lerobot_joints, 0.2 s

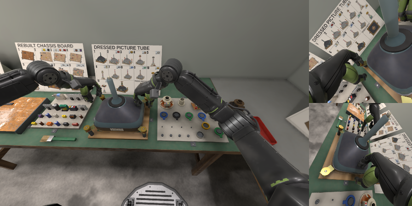R joints 63 13 -54 96 64 -82 -2, 466 63 119, 0 0 -100, 35 94 0, 35, tips 14 22 124, 23 72 125, 6 72 125, -10 40 66, -21 39 59. L joints 95 72 -96 105 83 -52 14, 507 317 120, 0 0 -100, -92 39 0, 34, tips 15 -22 124, 24 -71 126, 6 -72 126, -10 -40 66, -22 -39 59. Torso joints 304. Base. Head 2 47. Camera 102 4 524, 68 2 -73, 3 -100 0
{"right_j1.pos": 62.7, "right_j2.pos": 12.8, "right_j3.pos": -53.6, "right_j4.pos": 95.7, "right_j5.pos": 64.4, "right_j6.pos": -82.2, "right_j7.pos": -2.2, "right_grip.pos": 36, "right_thumb_x.pos": 14.4, "right_thumb_y.pos": 21.8, "right_thumb_z.pos": 123.9, "right_index_x.pos": 23.4, "right_index_y.pos": 71.7, "right_index_z.pos": 125.1, "right_middle_x.pos": 6.5, "right_middle_y.pos": 71.9, "right_middle_z.pos": 125.1, "right_ring_x.pos": -9.7, "right_ring_y.pos": 40.2, "right_ring_z.pos": 65.8, "right_little_x.pos": -21.4, "right_little_y.pos": 38.6, "right_little_z.pos": 59.2, "left_j1.pos": 95.3, "left_j2.pos": 71.6, "left_j3.pos": -96.0, "left_j4.pos": 105.1, "left_j5.pos": 83.2, "left_j6.pos": -52.1, "left_j7.pos": 13.5, "left_grip.pos": 36, "left_thumb_x.pos": 15.1, "left_thumb_y.pos": -22.5, "left_thumb_z.pos": 124.5, "left_index_x.pos": 24.1, "left_index_y.pos": -71.4, "left_index_z.pos": 125.8, "left_middle_x.pos": 6.0, "left_middle_y.pos": -71.9, "left_middle_z.pos": 125.8, "left_ring_x.pos": -9.8, "left_ring_y.pos": -40.4, "left_ring_z.pos": 65.9, "left_little_x.pos": -21.6, "left_little_y.pos": -39.4, "left_little_z.pos": 59.3, "t1.pos": 304.0, "forward.pos": 0.0, "left.pos": 0.0, "turn_left.pos": 0.0, "pan.pos": 1.8, "tilt.pos": 47.0}

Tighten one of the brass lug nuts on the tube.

{"right_j1.pos": 67.2, "right_j2.pos": 9.0, "right_j3.pos": -52.3, "right_j4.pos": 78.7, "right_j5.pos": 71.7, "right_j6.pos": -80.6, "right_j7.pos": -21.0, "right_grip.pos": 37, "right_thumb_x.pos": 14.5, "right_thumb_y.pos": 21.6, "right_thumb_z.pos": 123.9, "right_index_x.pos": 23.9, "right_index_y.pos": 71.1, "right_index_z.pos": 125.0, "right_middle_x.pos": 6.6, "right_middle_y.pos": 72.3, "right_middle_z.pos": 125.0, "right_ring_x.pos": -9.7, "right_ring_y.pos": 40.2, "right_ring_z.pos": 65.8, "right_little_x.pos": -21.1, "right_little_y.pos": 38.7, "right_little_z.pos": 59.4, "left_j1.pos": 96.0, "left_j2.pos": 67.3, "left_j3.pos": -96.8, "left_j4.pos": 102.0, "left_j5.pos": 75.9, "left_j6.pos": -53.7, "left_j7.pos": 26.2, "left_grip.pos": 36, "left_thumb_x.pos": 15.2, "left_thumb_y.pos": -22.4, "left_thumb_z.pos": 124.5, "left_index_x.pos": 24.1, "left_index_y.pos": -71.0, "left_index_z.pos": 125.8, "left_middle_x.pos": 6.3, "left_middle_y.pos": -72.7, "left_middle_z.pos": 125.9, "left_ring_x.pos": -9.8, "left_ring_y.pos": -40.4, "left_ring_z.pos": 65.9, "left_little_x.pos": -21.2, "left_little_y.pos": -39.5, "left_little_z.pos": 58.8, "t1.pos": 302.1, "forward.pos": 0.0, "left.pos": -0.2, "turn_left.pos": 0.0, "pan.pos": 1.7, "tilt.pos": 47.0}
